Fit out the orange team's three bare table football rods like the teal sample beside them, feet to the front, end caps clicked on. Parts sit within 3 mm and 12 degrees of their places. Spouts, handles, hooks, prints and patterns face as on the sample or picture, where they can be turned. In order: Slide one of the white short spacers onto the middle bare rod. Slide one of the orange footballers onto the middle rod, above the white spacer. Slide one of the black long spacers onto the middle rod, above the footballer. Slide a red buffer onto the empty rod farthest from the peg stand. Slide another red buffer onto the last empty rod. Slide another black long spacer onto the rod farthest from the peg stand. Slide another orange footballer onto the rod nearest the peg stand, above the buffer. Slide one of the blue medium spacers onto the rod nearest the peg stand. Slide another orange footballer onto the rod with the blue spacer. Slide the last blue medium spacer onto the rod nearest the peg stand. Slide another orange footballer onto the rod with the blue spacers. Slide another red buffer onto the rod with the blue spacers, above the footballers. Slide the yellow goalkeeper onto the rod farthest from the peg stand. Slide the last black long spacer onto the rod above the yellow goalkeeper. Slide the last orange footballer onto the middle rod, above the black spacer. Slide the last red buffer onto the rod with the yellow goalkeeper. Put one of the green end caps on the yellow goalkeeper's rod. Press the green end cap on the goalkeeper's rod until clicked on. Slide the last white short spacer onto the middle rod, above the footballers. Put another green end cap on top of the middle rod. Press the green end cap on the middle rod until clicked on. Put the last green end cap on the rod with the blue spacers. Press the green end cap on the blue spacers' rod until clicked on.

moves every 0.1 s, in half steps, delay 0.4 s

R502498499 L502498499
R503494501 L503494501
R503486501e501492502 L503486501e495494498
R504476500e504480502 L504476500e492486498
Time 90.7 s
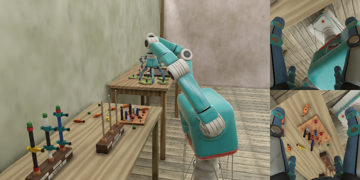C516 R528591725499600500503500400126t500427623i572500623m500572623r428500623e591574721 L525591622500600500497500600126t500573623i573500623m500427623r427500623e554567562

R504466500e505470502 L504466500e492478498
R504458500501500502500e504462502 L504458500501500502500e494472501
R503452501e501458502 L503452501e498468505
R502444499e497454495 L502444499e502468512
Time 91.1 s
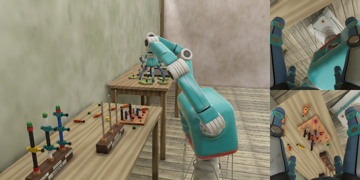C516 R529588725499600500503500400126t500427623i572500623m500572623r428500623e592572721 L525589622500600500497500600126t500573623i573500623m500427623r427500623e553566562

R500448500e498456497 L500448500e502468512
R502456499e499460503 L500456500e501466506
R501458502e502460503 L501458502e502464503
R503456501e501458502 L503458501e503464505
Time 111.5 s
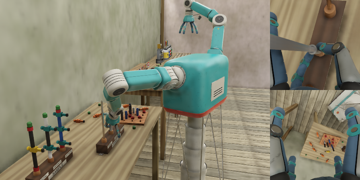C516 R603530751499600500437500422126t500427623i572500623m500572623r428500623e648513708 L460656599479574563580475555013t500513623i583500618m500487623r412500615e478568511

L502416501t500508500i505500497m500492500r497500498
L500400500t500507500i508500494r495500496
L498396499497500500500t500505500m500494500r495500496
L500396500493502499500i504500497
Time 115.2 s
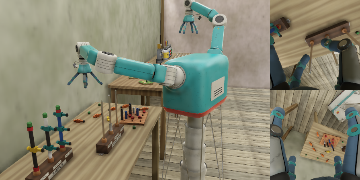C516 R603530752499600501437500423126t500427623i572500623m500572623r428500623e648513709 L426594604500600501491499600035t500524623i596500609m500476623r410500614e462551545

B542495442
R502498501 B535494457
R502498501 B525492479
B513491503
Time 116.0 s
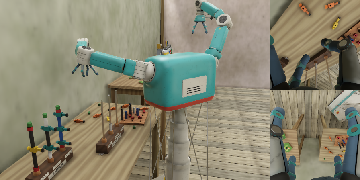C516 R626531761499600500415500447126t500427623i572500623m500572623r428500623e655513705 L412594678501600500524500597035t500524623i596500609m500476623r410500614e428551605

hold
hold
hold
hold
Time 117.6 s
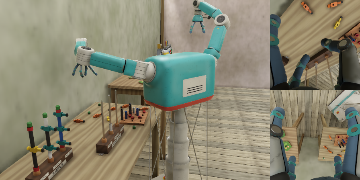C516 R622530762500600500417500444126t500427623i572500623m500572623r428500623e653513707 L410594671500600500520500598035t500524623i576500621m500476623r410500614e429551602

hold
L496522500
L488548502
L481574503
L477588503
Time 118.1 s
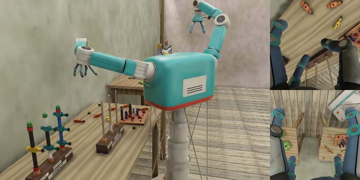C516 R622530762500600500417500444126t500427623i572500623m500572623r428500623e653513707 L410594671500600500520500598035t500524623i567500623m500476623r410500614e429551602

L474596504
L474594504
L476594505
L477596503
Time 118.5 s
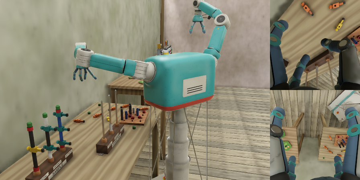C516 R622530762500600500417500444126t500427623i572500623m500572623r428500623e653513707 L408606672501600500520500598035t500524623i567500623m500476623r410500614e427557602

L477594503
L476594505
L476594505
L476596505
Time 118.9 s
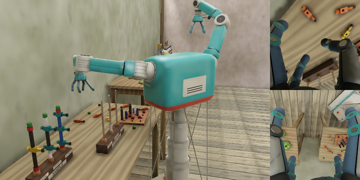C516 R622530762500600500417500444126t500427623i572500623m500572623r428500623e653513707 L402627674501600500520500598035t500524623i567500623m500476623r410500614e426566606

L477594503
L477590503
L480576502
L486558503
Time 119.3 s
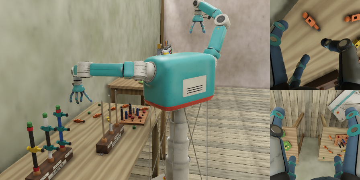C516 R622530762499600501417500444126t500427623i572500623m500572623r428500623e653513707 L397648675501600500520500598035t500524623i567500623m500476623r410500614e427578612

L493530501
L498508499
hold
hold
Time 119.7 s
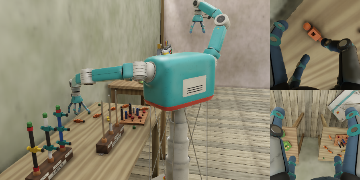C516 R622530762500600500417500444126t500427623i572500623m500572623r428500623e653513707 L392667676501600500520500598035t500524623i567500623m500476623r410500614e429589619

L501526503
L502554505
L503556503
L500536500
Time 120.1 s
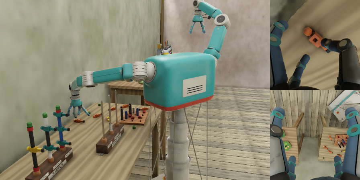C516 R622530762500600500417500444126t500427623i572500623m500572623r428500623e653513707 L391669676500600500520500598035t500524623i567500623m500476623r410500614e430590620

L501516498
hold
hold
Lt500496501m500503500
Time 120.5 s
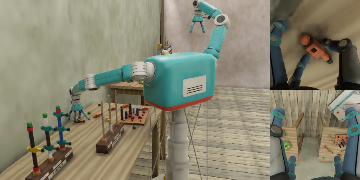C516 R622530762500600500417500444126t500427623i572500623m500572623r428500623e653513707 L391680677500600500520500598035t500524623i567500623m500476623r410500614e433597625

hold
Lt500496501
Lt500495500m500503500
Lt500494499m500503500
Lt500495499
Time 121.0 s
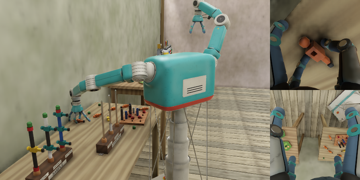C516 R622530762500600500417500444126t500427623i572500623m500572623r428500623e653513707 L391681677500600500520500598032t500522624i567500623m500477623r410500614e433597625

Lm500503500
Lt500498500m500503500
Lm500503500
Lm500503500
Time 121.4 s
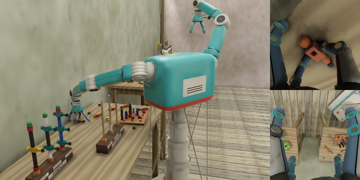C516 R622530762500600500417500444126t500427623i572500623m500572623r428500623e653513707 L391681677500600500520500598022t500516624i567500623m500480623r410500614e433597625

Lt500498499
Lm500503500
L501494498t500496498
L503470499m500503500
L506442500500502500500m500503500
L520416504500506500500
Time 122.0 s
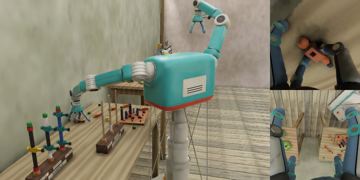C516 R622530762500600500417500444126t500427623i572500623m500572623r428500623e653513707 L391681677500600500520500598018t500514623i567500623m500482624r410500614e433597625

L535404504500510500500e476428459
L548400505500512500500
L552408506500514500500
L535442504
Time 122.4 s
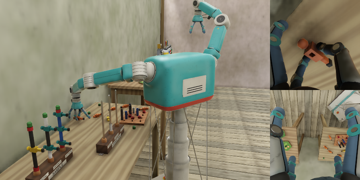C516 R622530762500600500417500444126t500427623i572500623m500572623r428500623e653513707 L393670677500600500522500598018t500513623i567500623m500481625r410500614e430590620

hold
hold
L500498500
L506490500501502498500t500499500i521500492m500508497r494500494
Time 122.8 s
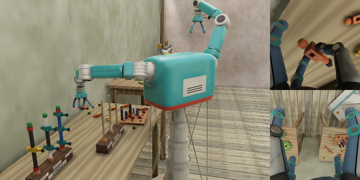C516 R623530762500600500417500444126t500427623i572500623m500572623r428500623e653513707 L402653678499600500530500595018t500513623i567500623m500481625r410500614e427577613

L526458505501508498500t500496498i527500487m500513494r495500496
L547426507500514500500i518500491m500511495r498500498
L559406510500518500500i504500497m500509496r501500500
L562404508500518500500t500494497i497500502m500508497r502500501
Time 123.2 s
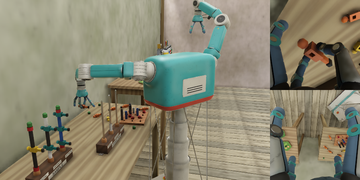C516 R622530762500600500417500444126t500427623i572500623m500572623r428500623e653513707 L403652678500600500530500595018t500513623i572500622m500482625r410500614e427577613

L562406508500516500500i498500502r505500504
L562406508500516500500
L562406508498518499500i498500502r505500504
L562406508498518499500i497500502r502500501
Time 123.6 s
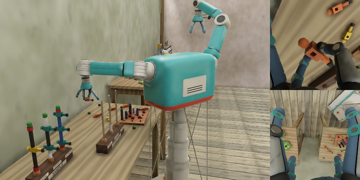C516 R622530762500600500417500444126t500427623i572500623m500572623r428500623e653513707 L414635680500600501541499591017t500514623i588500615m500484624r409500613e426568609

L562406508500518500500i498500501r499500499e510456508
L559408510501516498500r499500499
L552422506501514498500r501500501
L539438505500510500500
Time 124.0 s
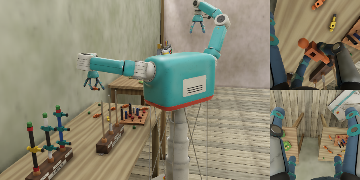C516 R622530762500600500417500444126t500427623i572500623m500572623r428500623e653513707 L427615682500600500553500585017t500514623i586500617m500484625r414500617e427559609

L521466502498506499500
L508486501i499500500m500508497r499500499
hold
hold
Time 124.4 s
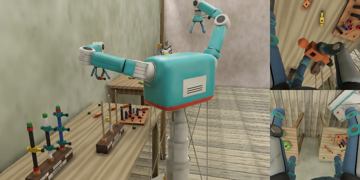C516 R622530762500600500417500444126t500427623i572500623m500572623r428500623e653513707 L438599683500600500561500579017t500514623i585500617m500484625r414500616e429552611

Lr501500500
hold
L501500498t500494497r502500501
hold
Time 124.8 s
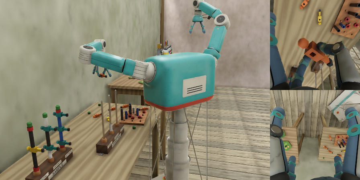C516 R622530762500600500417500444126t500427623i572500623m500572623r428500623e653513707 L439597684501600500562500578017t500513623i584500617m500483625r414500616e430552612

hold
hold
B497500504
B488500515
L502496496502500501500 B477499531
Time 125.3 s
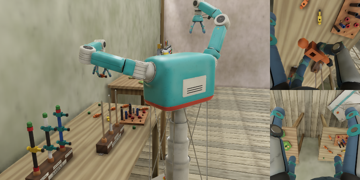C516 R622530762500600500417500444126t500427623i572500623m500572623r428500623e653513707 L439598684501600500562500578017t500513623i584500617m500483625r415500617e430552612

R505494489 L505494489 B466500545
B456500557
R501498498 L502496496 B450501570
B448502578
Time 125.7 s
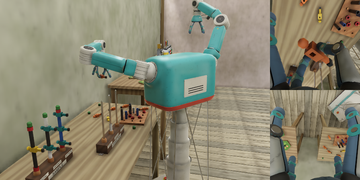C516 R619530761500600500420500441126t500427623i572500623m500572623r428500623e653513707 L440598675501600500559500581017t500513623i584500617m500483625r415500617e434552602

R497498501 L498498499 B448502583
B452502585
B459504580
B469505570
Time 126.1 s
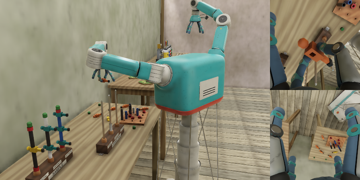C516 R614530752499600500429500430126t500427623i572500623m500572623r428500623e655513704 L449598640501600500546499589017t500513623i584500617m500483625r415500617e453552568

B481505555
R497500503 L497500503
R500498503 L499500504
L500498506
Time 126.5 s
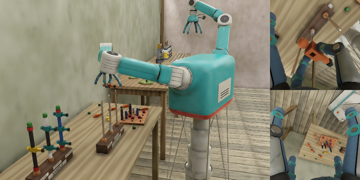C516 R606530743499600501440500420126t500427623i572500623m500572623r428500623e653513702 L459597608500600501533499594017t500513623i584500617m500483625r415500617e474552538

R508498500 L503496503
hold
hold
hold
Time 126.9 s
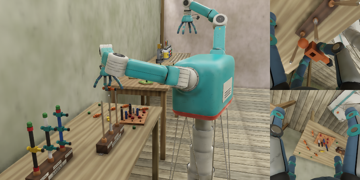C516 R598530744500600500445500416126t500427623i572500623m500572623r428500623e648513705 L460598600501600500527499596017t500513623i584500617m500483625r415500617e479552529

hold
hold
L507504501494500497500 B500500500
L510512504492502494500t500495498i501500500m500507497
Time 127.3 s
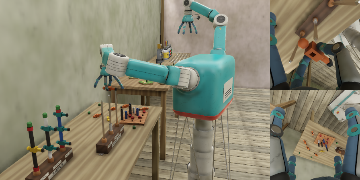C516 R599530743499600500445500416126t500427623i572500623m500572623r428500623e649513705 L460598600501600500527499596017t500513623i584500617m500483625r415500617e480552530

L507522504493502496500i502500500r499500500
L506528500i502500499
L503530497
L501534499
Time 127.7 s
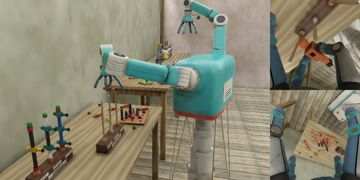C516 R598530744499600500445500416126t500427623i572500623m500572623r428500623e648513705 L461599600502600497527502596017t500513623i584500617m500483625r415500617e479552532

L500536500r499500499
L501536499501500501500
L503526497508500511500
L504518496517500523500
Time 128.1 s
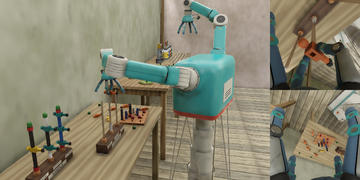C516 R599530743499600500445500416126t500427623i572500623m500572623r428500623e648513705 L461606600503600496528503596017t500513623i586500616m500483625r414500617e478555532

L504514496521500527500
L504514496522498529500
L506514497522498529500
L506514497522498529500
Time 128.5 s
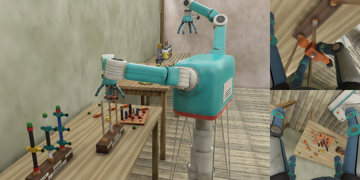C516 R599530743499600500445500416126t500427623i572500623m500572623r428500623e649513705 L461613600495600502527500596017t500514623i586500616m500484624r413500616e479557528

L504516496521496527500
L504516496521496527500
L506516497519496529500
L506516497519494529500
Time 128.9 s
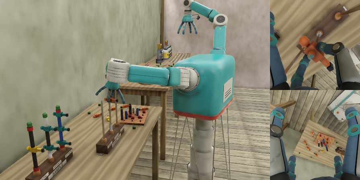C516 R599530743499600500445500416126t500427623i572500623m500572623r428500623e648513705 L462616600474595517527490596017t500514623i586500616m500484624r413500616e482558518

L503518497521494527500e507514482
L504522499521494524500
L504540499513496516500
L503562500r501500501
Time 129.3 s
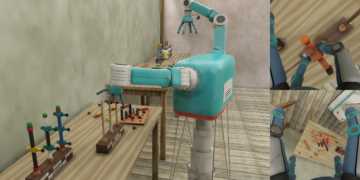C516 R599530743499600500445500416126t500427623i572500623m500572623r428500623e648513705 L462620600454584529527482595017t500514624i586500616m500484624r413500616e484561513

L500574500501500501500t500493496i499500501m500507497r502500501
L500578500i498500502r503500502
L500578500i497500502m500508497
L500574500r502500501
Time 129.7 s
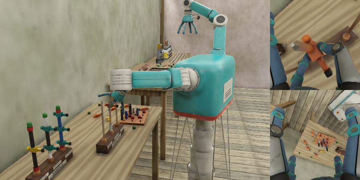C516 R599530743499600500445500416126t500427623i572500623m500572623r428500623e648514705 L462629600444575535526476593017t500514624i586500616m500484624r413500616e483567512

L500558500e496532513
L503540500e497522511
L503520500t500494498m500507498
Lt500495498i502500499r499500499
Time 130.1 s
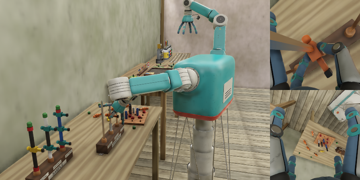C516 R599530743499600500445500416126t500427623i572500623m500572623r428500623e648514705 L462645600443574535526476593017t500514623i583500618m500484624r416500618e482578514

Lt500494497r498500499
Lt500493496i501500499
Li499500500m500508497r500500501 E503500
L500498500 E519500
